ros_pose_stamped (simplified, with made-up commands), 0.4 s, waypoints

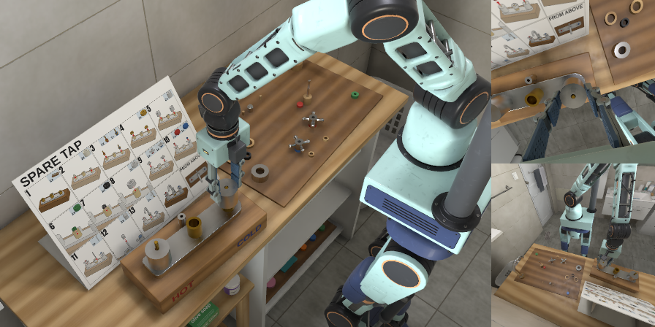R 358 287 151, 0 0 -100, -14 -99 0, 49. Base. Camera -144 858 1126, 40 -51 -76, -79 -61 -1
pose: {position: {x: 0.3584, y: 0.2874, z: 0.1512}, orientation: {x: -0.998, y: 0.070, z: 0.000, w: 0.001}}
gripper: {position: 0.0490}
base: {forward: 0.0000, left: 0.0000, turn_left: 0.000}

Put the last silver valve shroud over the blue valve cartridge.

pose: {position: {x: 0.3583, y: 0.2873, z: 0.1373}, orientation: {x: -0.998, y: 0.070, z: 0.000, w: 0.002}}
gripper: {position: 0.0385}
base: {forward: 0.0000, left: 0.0002, turn_left: 0.000}
